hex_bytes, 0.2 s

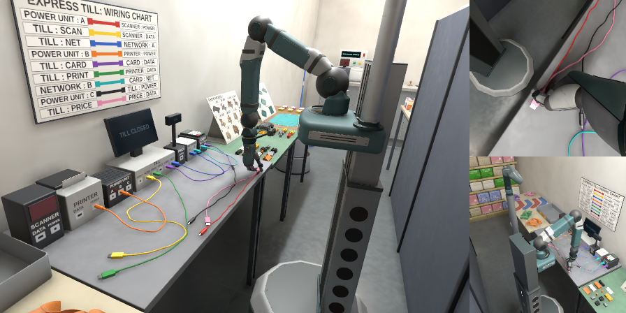R 121 524 1228, 35 79 49, -37 60 -70, 0, tips 51 53 113, 21 47 119, 5 37 70. Base. Camera 1343, 2 36 93, 100 -5 0

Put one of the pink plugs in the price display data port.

800811816800800800FFF7FE7C38197F27EB7FE800800800800800800
